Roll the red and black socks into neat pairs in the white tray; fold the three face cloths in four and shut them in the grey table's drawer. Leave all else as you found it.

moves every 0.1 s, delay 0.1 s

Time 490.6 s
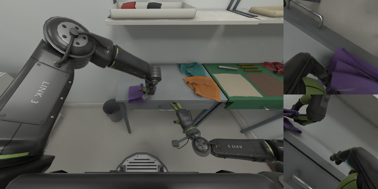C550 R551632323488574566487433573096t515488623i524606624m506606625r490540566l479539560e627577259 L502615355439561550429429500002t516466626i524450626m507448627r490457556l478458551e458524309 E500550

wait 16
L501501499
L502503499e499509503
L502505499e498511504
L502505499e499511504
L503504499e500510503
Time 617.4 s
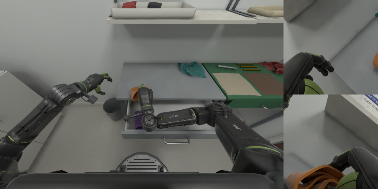C549 R501609347492562578493421561009t516537623i524560625m506561625r490543556l478542551e584591299 L450598347518588544467547418070t515496624i524411625m507411625r490460566l478461559e383594256 E500550

R510487490
R511489490e509494499
R512492490e510494499
R514496490
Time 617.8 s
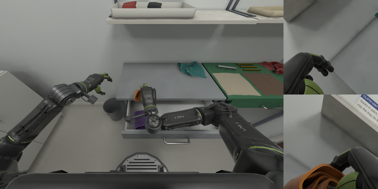C549 R505604343492562578493421561009t516537623i524560625m506561625r490543556l478542551e588589298 L450598347518588544467547418070t515496624i524411625m507411625r490460566l478461559e383594256 E500550

R515498490499500500500
R516498491498500500500
R516498492498500500500
R516499493497500500500
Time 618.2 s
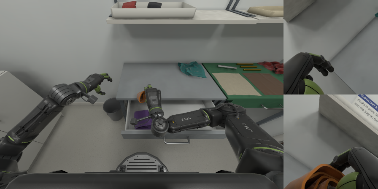C549 R511603339492563577493423563009t516537623i524560625m506561625r490543556l478542551e594588295 L450598347518588544467547418070t515496624i524411625m507411625r490460566l478461559e383594256 E500550

R516499493497500500500e515493494
R517499494497500500500
R517499496497500499500
R517499496497500499500
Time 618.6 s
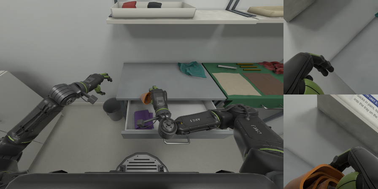C549 R518604336492567574493426567009t516537623i524560625m506561625r490543556l478542551e601585292 L450598347518588544467547418070t515496624i524411625m507411625r490460566l478461559e383594256 E500550

R517498497497500500500
R517499499
R517501500498500500500
R517503499e516490490
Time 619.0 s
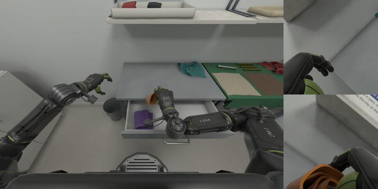C549 R525604336492570571493428569009t516537623i524560625m506561625r490543556l478542551e609582287 L450598347518588544467547418070t515496624i524411625m507411625r490460566l478461559e383594256 E500550

R517503499498500500500
R516504500
R516505500499500500500
R516506499499500500500
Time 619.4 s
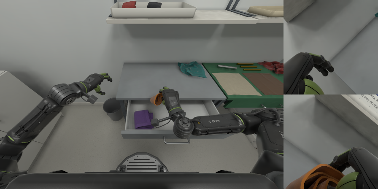C549 R532606336492571569492430571009t516537623i524560625m506561625r490543556l478542551e615578282 L450597347518588544467547418070t515496624i524411625m507411625r490460566l478461559e383594256 E500550

R516506499498500500500
R515507499
R515508500499500499500
R514509500499500499500
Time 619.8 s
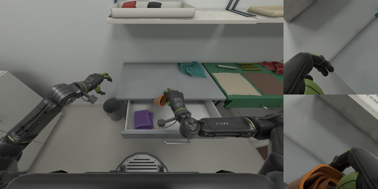C549 R539609336492573568492432573009t516537623i524560625m506561625r490543556l478542551e620576276 L450597347518588544467547418070t515496624i524411625m507411625r490460566l478461559e383594256 E500550

R512511500498500500500
R510512500e504496494
R507513501498500500500
R506514503
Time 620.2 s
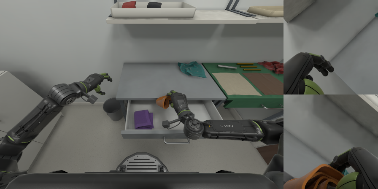C549 R544614336493575566492433574009t516537623i524560625m506561625r490543556l478542551e623574273 L450597347518588544467547418070t515496624i524411625m507411625r490460566l478461559e383594256 E500550

R505516504
R503515504499500500500
R502515505498500500500
R501513505
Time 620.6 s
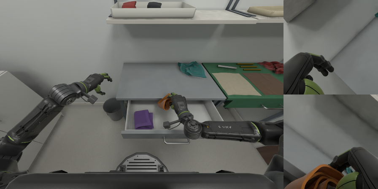C549 R545621338492576565492435576009t516537623i524560625m506561625r490543556l478542551e622576272 L450598347518588544467547418070t515496624i524411625m507411625r490460566l478461559e383594256 E500550

R500508503
hold
R500499499
hold
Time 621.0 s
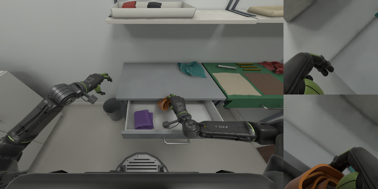C549 R546624339493576564492436576009t516537623i524560625m506561625r490543556l478542551e622577272 L450598347518588544467547418070t515496624i524411625m507411625r490460566l478461559e383594256 E500550

hold
hold
hold
hold
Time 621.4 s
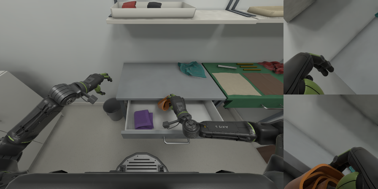C549 R546624339493576564492436576009t516537623i524560625m506561625r490543556l478542551e622577272 L450598347518588544467547418070t515496624i524411625m507411625r490460566l478461559e383594256 E500550

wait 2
R500503498498500499500
R501506497496500499500
R501508496494500499500
R502507495494500499500
